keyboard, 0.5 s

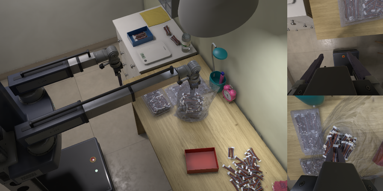R 168 1430 1067, 1 100 0, 20 0 -98, 13. L -280 1430 1216, 0 100 0, 37 0 -93, 80. Camera 2342, -7 80 60, 100 8 0

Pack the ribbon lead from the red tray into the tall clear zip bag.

R> d1 f2 x5 L> d1 f2
